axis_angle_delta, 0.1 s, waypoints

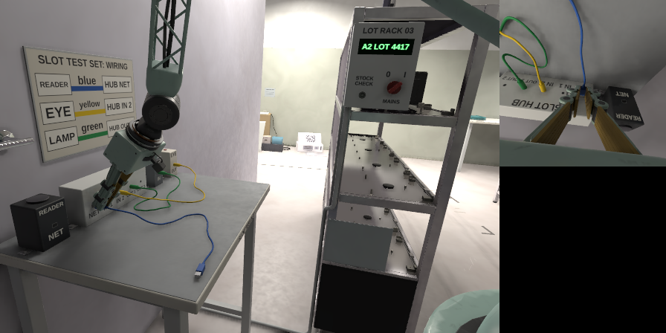R 821 -440 77, 60 0 -80, 0 100 0, 14. Base. Camera 234 176 418, 24 -93 -29, -96 -27 4

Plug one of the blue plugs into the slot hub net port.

position: 1.3 -0.1 0.0; rotation: 0.12 0.62 -0.77 0.5; gripper: 0.0
base: 0.0 0.0 0.0
